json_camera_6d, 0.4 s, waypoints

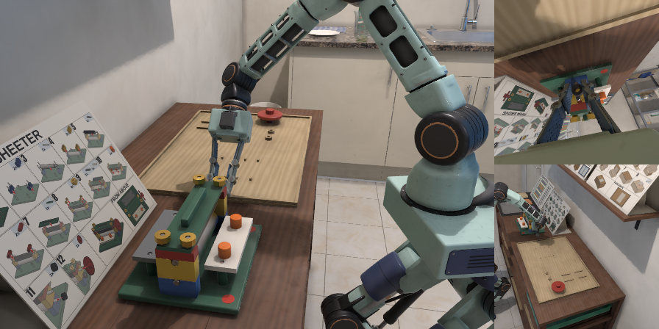R -61 50 975, -15 94 -31, 98 10 -18, 23. Base. Camera 548, -1 -90 -44
{"arm": {"position": [-0.061, 0.050, 0.975], "rotation": [0.140, 0.326, 0.935, 0.979, 0.097, -0.180], "gripper": 0.023}, "base": [0.000, 0.000, 0.000]}

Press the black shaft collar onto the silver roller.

{"arm": {"position": [-0.068, 0.078, 0.977], "rotation": [0.140, 0.341, 0.930, 0.981, 0.083, -0.178], "gripper": 0.012}, "base": [0.000, 0.000, 0.000]}
